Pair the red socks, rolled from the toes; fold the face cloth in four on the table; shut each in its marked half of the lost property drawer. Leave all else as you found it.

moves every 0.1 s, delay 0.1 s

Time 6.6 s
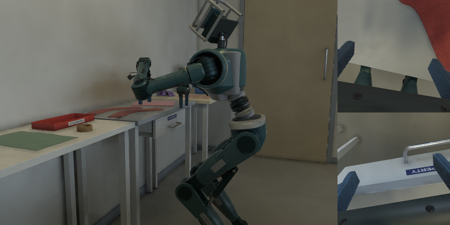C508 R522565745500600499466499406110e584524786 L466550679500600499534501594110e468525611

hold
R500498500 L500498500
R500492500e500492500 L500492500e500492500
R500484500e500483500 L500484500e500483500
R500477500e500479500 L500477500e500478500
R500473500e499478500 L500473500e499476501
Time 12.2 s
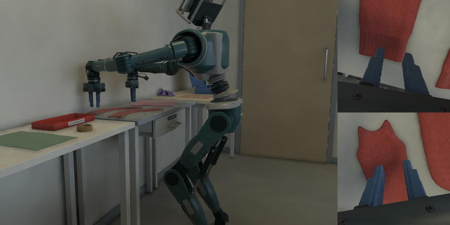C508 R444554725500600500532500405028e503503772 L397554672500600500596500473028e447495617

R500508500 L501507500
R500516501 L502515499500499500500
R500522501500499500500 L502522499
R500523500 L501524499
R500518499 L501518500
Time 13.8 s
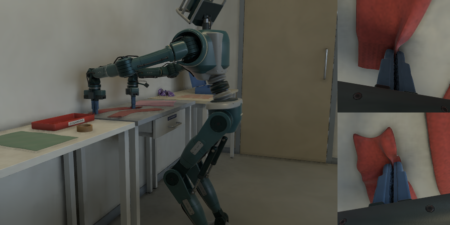C508 R444565724500600500533500405003e504507771 L397564672499600501597501474003e448500618

R500503500 L501504499
R500496500 L501497499
R501487500 L502489498
R506476498e500494505 L507478496
R512471495500499500500e501494506 L514471493
R520477489500498500500 L525477487500498500500
R529486483500497500500 L535486481500497500500
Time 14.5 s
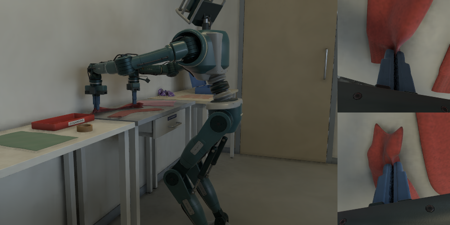C508 R445557724500600500533500406003e504505773 L400557671500600500597500474003e448497613

R535493479500497500500 L542493477500497499500
R537497479500497499500e504501505 L545497476500497499500
R534502480500497499500e501497504 L541502478500497499500
R530506481 L535507481
R524512484 L527513484500499499500
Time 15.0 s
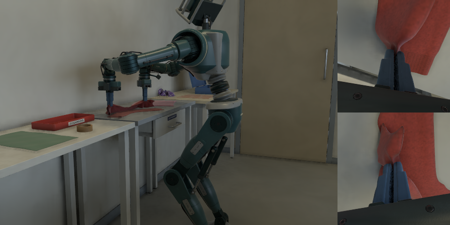C508 R464552713499600500538501408003e506504776 L422552659499600500598501480003e456496592

R519518487 L520517486
R515519488 L516519488
R514518489 L514518489
R510514492 L511514492
R507509495 L506509495
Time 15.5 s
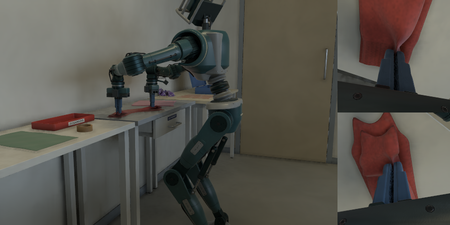C508 R474560705500600500539500408003e507510774 L434560652500600500598500481003e463497583

R503504498 L503505497
hold
R500501500500499499500
hold
R500500500500500500500
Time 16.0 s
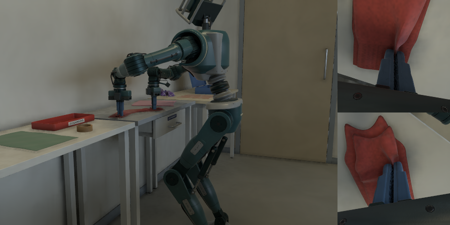C508 R476563704500600500539500408003e507511774 L436563650500600500598500481003e464497581

hold
R500500500500500500527 L500500500500500500527
R500499500
L500499500
R500499500
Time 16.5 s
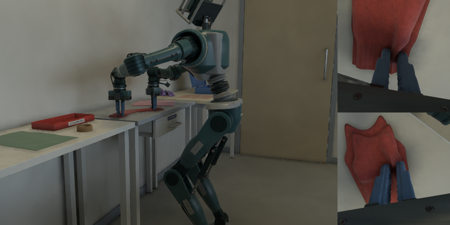C508 R476563704500600500539500408015e507511773 L436563650500600500598500481017e464497581

R500498500 L499498500
R500493500 L500493500
R500488501 L500488501
R500482505500504500500 L503482504500499500500e497492501
R500477511500509500500 L506477508499497501500
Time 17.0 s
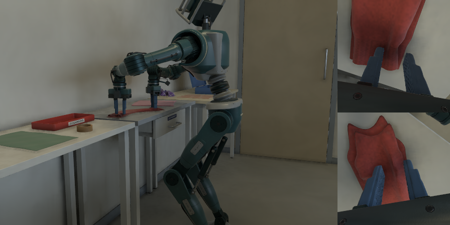C508 R476560704500600500539500408030e507510774 L436560650500600500598500481030e464497581

R500479524500519500500 L514479517499495501500
R500483537500529500500e517489529 L522484528500493501500
R501487548500537500500e524486536 L527488535500490502500
R501489553500541500500 L530491539499489502500
R500490554500543500500 L531493540499489502500
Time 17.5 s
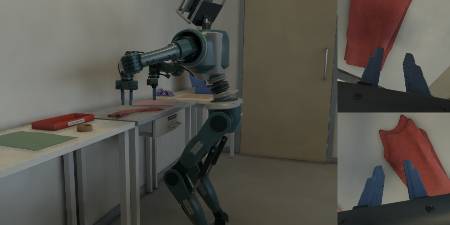C508 R476549720500600500497500400030e514504786 L445550662497600499600503492030e459496588

R500491555500543500500 L531493541500489502500
R501491555500543500500 L532494540500489502500
R501490555501543499500 L532496540500489502500e487506550
R501490555501543499500 L531498540500489501500e488497551
R500489554500543500500 L531499540500489502500e490491553
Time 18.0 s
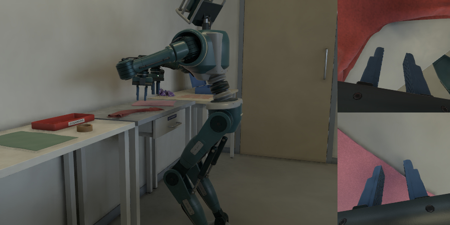C508 R477544751500600500424500435030e532499802 L462546684493600497599507513030e450502613

R500489554500542500500 L532500540500489502500e494488555
R500489554500542500500 L531502539500489502500e498486555
R500488551500540500500 L529507537501490502500e504494551
R501487547501537500500 L527511534501491502500e510505545
R501489535501527500500 L520511526501493501500e510509531
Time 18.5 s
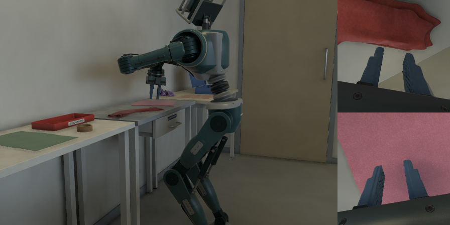C508 R477538780500600499400500510030e546494808 L478548706489599495594512533030e448497643

R500493523500518500500 L513510517501495501500
R499497511500509500500 L506506507
hold
L500500500
hold
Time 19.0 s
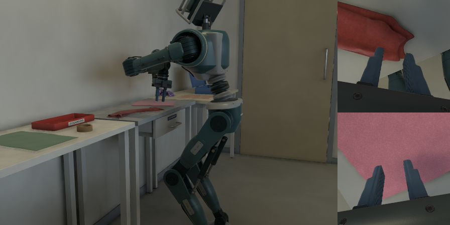C508 R477535792500600499408500539030e549492810 L485552714487599495591514540030e451500653

hold
hold
R500500499
hold
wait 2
L500508500500500500513
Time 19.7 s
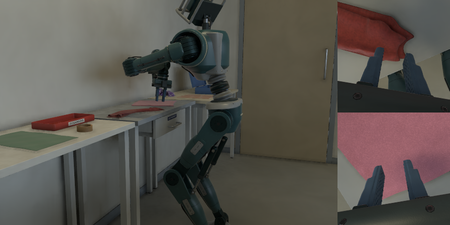C508 R477535791500600500408500539030e549492809 L485552714488599495591513540030e451500653

L499517500
L499523500
L499525499
L500520500
L500512500
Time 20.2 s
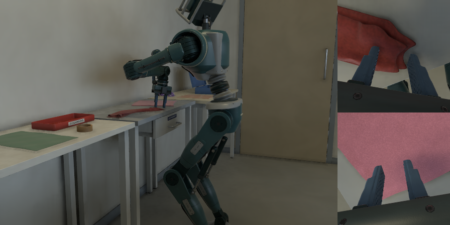C508 R477535791500600500408500539030e549492809 L484562714488599495591513540043e453504652

L500505500
hold
hold
R500500500 L498503499499500500460
L495504498499500500460
L492504496500500500460
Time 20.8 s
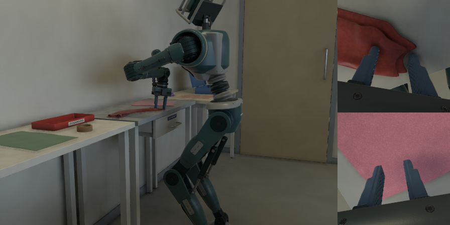C508 R477535791500600500408500539030e549492809 L484564714488599495591513540043e453506652

L490503495500499501465
L490502495
L493502497
L496503498
hold
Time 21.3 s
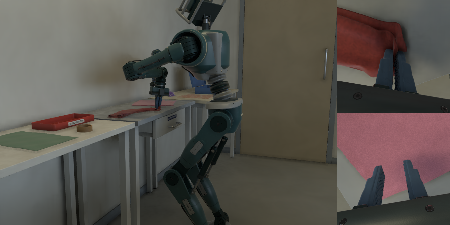C508 R477535791500600500408500539030e549492809 L481564712488599495591513540004e452505649

L499503499
L499502499
L498497499501500497500
L496490498503500492500
L492480496506500486500
L487473494508500482500
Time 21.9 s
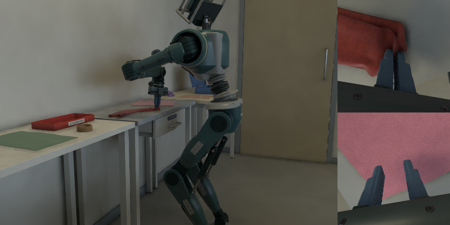C508 R477535791500600500408500539030e549492809 L480562712494600497591507540004e451505646

L481474492509500478500
L477479490510500476500
L473489488511500475500
L471499488511500475500
L474509489510500477500
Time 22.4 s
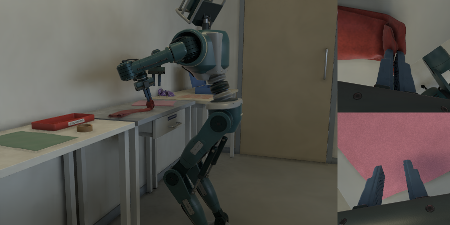C508 R477535791500600500408500539030e549492810 L469550707534593515585463537004e449505624

L479515491510500479500
L486518493508500482500
L491518496506500485500
L495514498505500489500
L498509499503500493500
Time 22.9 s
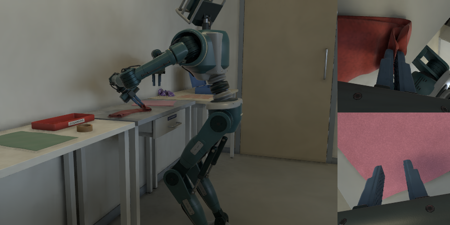C508 R477535791500600500408500539030e549492810 L459557702566569529564428528004e454513619

hold
L500501500
L500500500500500500500
hold
L500500500500500500524
L502497501
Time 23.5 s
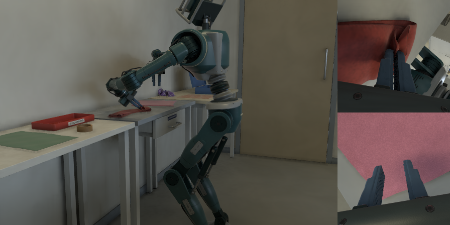C508 R477535791500600500408500539030e549492809 L458560702570564531559423526004e455516620

L504493501
L500491500e497494498
L495490498
L490486496499500503500
L489482495497500507500
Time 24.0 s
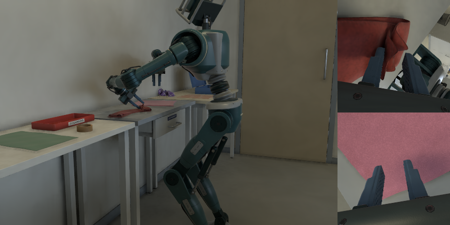C508 R477535791500600500408500539030e549492809 L458556702570564531559424526028e454514619

L496481498493500516500
L505483502489500525500
L513486506486500532500
L518491508484500536500
L519499509485500535500
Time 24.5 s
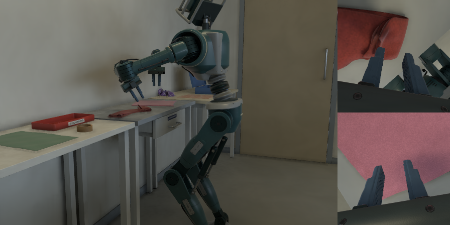C508 R477535791500600500408500539030e549492809 L458547702541589518582455536028e449503619

L517506508486500531500
L513509506490500523500
L508509504494500514500
L504506501497500506500
hold
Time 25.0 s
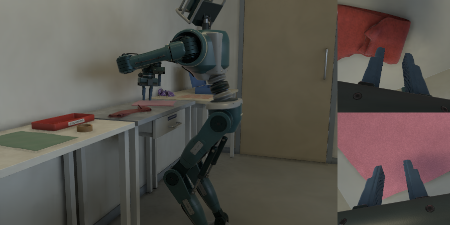C508 R477535791500600500408500539030e549492809 L466549706492600497591509540028e447496637

L500501500500500500500
hold
L500502500500500500512
L500509500
L499517500e501505499
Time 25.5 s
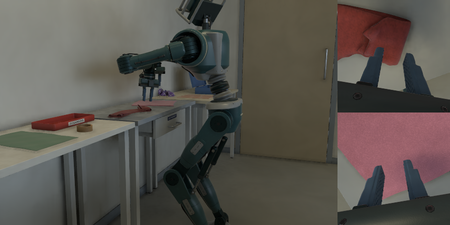C508 R477535791500600500408500539030e549492809 L466551706490599496591511540035e447497638

L499524499e502508498
L498527499e503511498
L499522499
L500513500
L500505501
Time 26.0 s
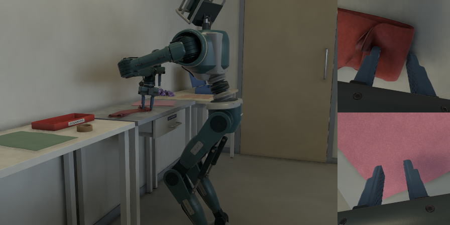C508 R477535791500600500408500539030e549492809 L466563705490599495591511540040e448501637

L500502500
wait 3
L498502499500500500466
L496502498
L495502498
L496502498
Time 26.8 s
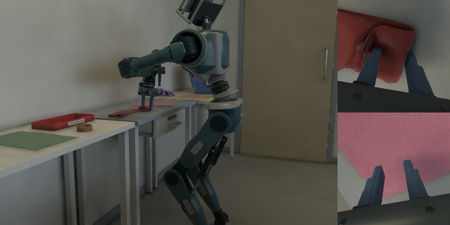C508 R477535791500600500408500539030e549492809 L465563705489599495591511540031e448501637

L496503498
L496503498
hold
hold
hold
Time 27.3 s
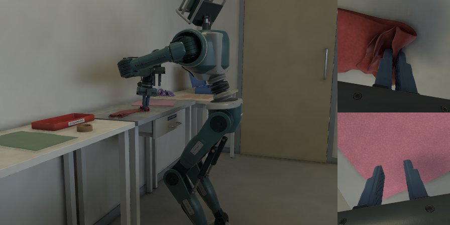C508 R477535791500600500408500539030e549492810 L463563704490599496591511540006e448501635

L499502499500499499500
L497497498502498496500
L495490496504496492500
L492480492507493487500
L488473489510491482500
L482473485512489479500
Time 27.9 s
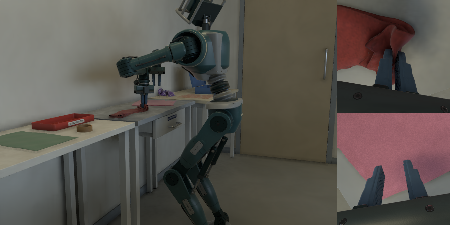C508 R477535791500600500408500539030e549492810 L461558703502600501589498546006e447500628

L477479482513489479500
L474488479514489479500
L474498478515488480500
L476508480515488481500
L480514483515490483500
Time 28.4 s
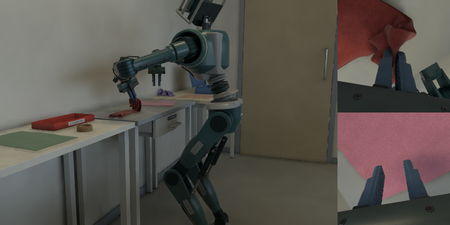C508 R477535791500600500408500539030e549492810 L449549692536588531568453556006e452502604

L486517488514491485500
L491518492512492488500
L494514495509494492500
L496510497505496496500
L499505499502498498500e501500498
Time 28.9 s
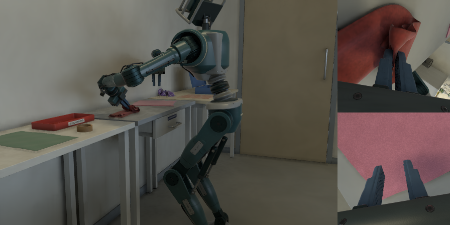C508 R477535791500600500408500539030e549492810 L442557686549566557543425550006e459510596

hold
hold
L500500500
L501499501500500500540
L504493504
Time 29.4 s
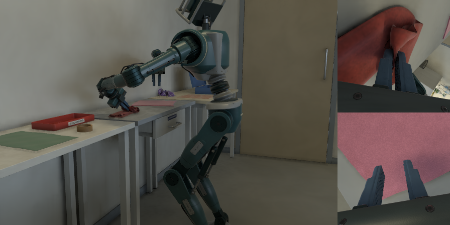C508 R477535791500600500408500539030e549492809 L441558686549564559541424549006e460510596

L506488507
L502487503
L497489496
L493486491498501502500
L492483491495502506500
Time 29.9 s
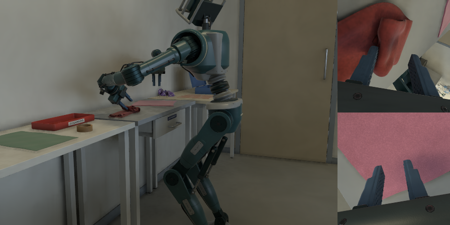C508 R477535791500600500408500539030e549492810 L442553686549565558542424550046e459508595

L497483498488503514500
L503486505481505521500
L509490512476507527500
L512494517473508529500
L513501518473508528500
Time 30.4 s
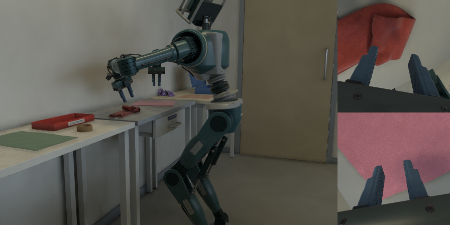C508 R477535791500600500408500539030e549492810 L443545688524593529568463563046e453498599

L512506517476507525500
L509508513482505518500e490491546
L506508509488504511500
L503506504494502505500
hold
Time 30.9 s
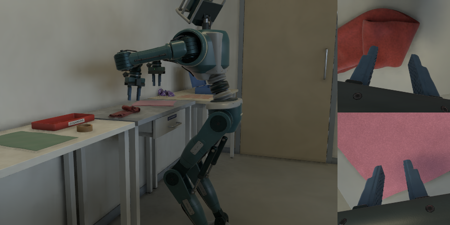C508 R477535791500600500408500539030e549492809 L448548695491599493580512559046e446493624

hold
hold
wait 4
L501510501500503500500
L501520502500506500500
L501527502500508500500
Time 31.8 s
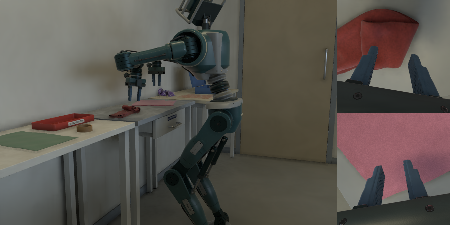C508 R477535791500600500408500539030e549492809 L448550696490599493580512558046e446494625

L501529502500509500500
L501524502500506500500
L500514501
L500506500
hold
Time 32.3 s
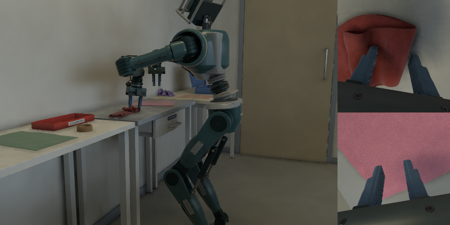C508 R477535791500600500408500539030e549492809 L448563696489599494586512549046e447499626

hold
L499502499500500500460
L498502499
L498503499
L499503499
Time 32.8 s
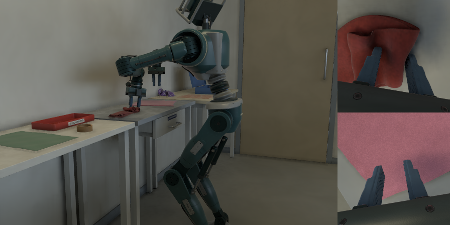C508 R477535791500600500408500539030e549492809 L448563696488599493586513549031e447499626

L499503498
hold
L500504499
hold
hold
L500503499501500498500
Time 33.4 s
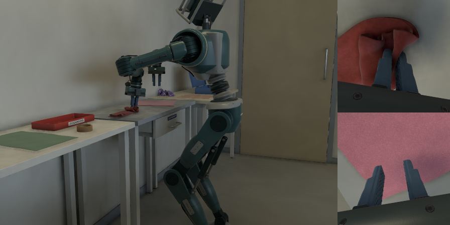C508 R477535791500600500408500539030e549492809 L447562696488599494586513549008e447499625

L500498497503496496500
L499491495506491492500
L496481489510485487500
L492473483513479483500
L489474477516476483500e511493448
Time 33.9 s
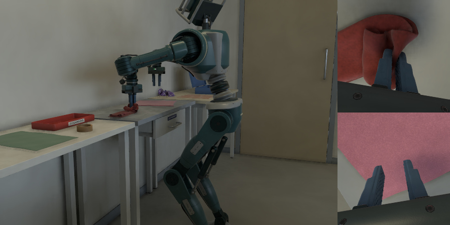C508 R477535791500600500408500539030e549492810 L446556692503600505577495563007e448499618

L487479472518474484500
L485488469521473485500
L485497468522473487500
L486506471522474489500
L488512475522475492500
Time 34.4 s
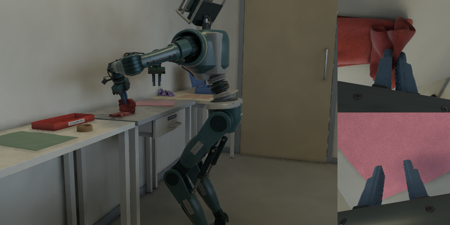C508 R477535791500600500408500539030e549492810 L438549677517587547532450580007e460497587

L491516481520479495500
L493516487518483497500
L495513492513487498500
L497509495508492499500
L499505498504496500500
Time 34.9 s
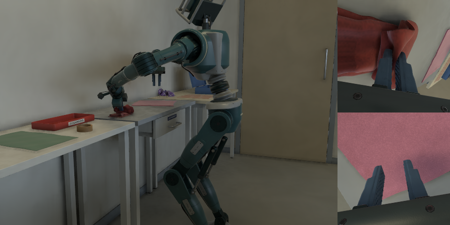C508 R477535791500600500408500539030e549492810 L434557668503566575503425566007e475497571

hold
hold
hold
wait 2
L500493507500500500540
L500485511500500500540
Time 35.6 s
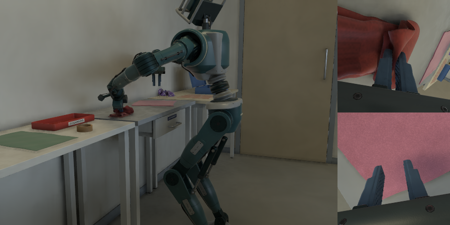C508 R477535791500600500408500539030e549492809 L434557668501564576502424564007e476497570

L500485505500500500540
L500488495500500500535
L500486489497501501500
L502483488491503502500
L505484496482507505500
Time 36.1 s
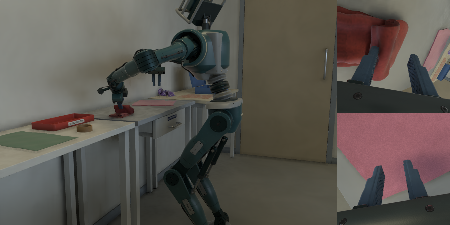C508 R477535791500600500408500539030e549492809 L434549668501567574503426567049e476494569

L505488504473510509500
L505493512465512511500e461503537
L505496517461513511500e451505555
L505500520461514509500
L505505519464514506500
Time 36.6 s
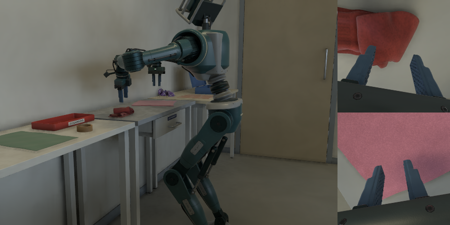C508 R477535791500600500408500539030e549492809 L437544672498597524529478593052e461493583

L504508515472511504500
L503508511482507502500
L502505505491504501500
L501502502
hold
